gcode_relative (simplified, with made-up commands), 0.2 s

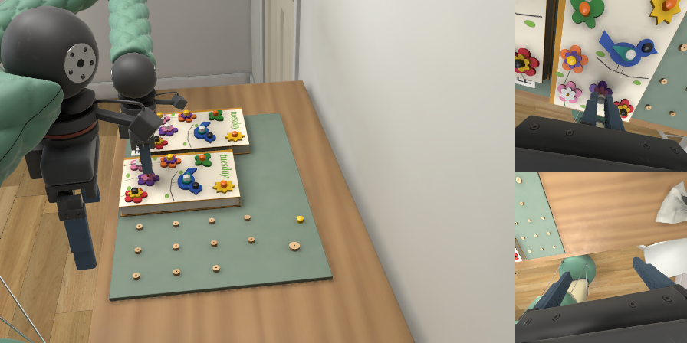R 494 -474 343, 0 0 -100, 0 -100 0, 110. L 545 50 76, 0 0 -100, 0 -100 0, 13. Camera 595 -1037 775, 14 82 -56, 98 -18 -1

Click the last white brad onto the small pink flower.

T1 G91 G1 X0.4 Y-0.1 Z-0.2
T2 G91 G1 X-0.7 Y0.3 Z-2.3 A0.0 B0.0 C0.0 S0.0
